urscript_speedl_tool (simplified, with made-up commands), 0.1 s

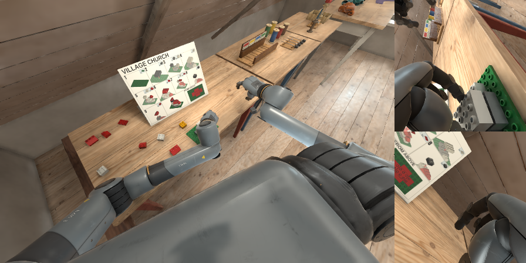R 240 463 538, 4 85 53, -52 -43 74, 36, tips 17 10 123, 27 82 125, 6 43 75, -13 40 67. L 37 548 397, -38 83 41, -61 11 -79, 28, tips 18 -13 124, 26 -70 125, 6 -45 63, -14 -43 56. Camera 603, 0 84 54, 100 0 0

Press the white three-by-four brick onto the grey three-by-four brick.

right: speedl(in_tool([0.000, 0.000, 0.000, 0.00, 0.00, 0.00]), a=5)
right: rq_move(158)
right: set_thumb([0.000, 0.000, 0.000])
right: set_index([0.000, 0.000, 0.000])
right: set_middle([0.000, 0.000, 0.000])
right: set_ring([0.000, 0.000, 0.000])
left: speedl(in_tool([0.004, 0.000, 0.004, 0.00, 0.00, 0.00]), a=5)
left: rq_move(223)
left: set_thumb([0.000, 0.000, 0.000])
left: set_index([0.000, 0.000, 0.000])
left: set_middle([0.000, 0.000, 0.000])
left: set_ring([0.000, 0.000, 0.000])
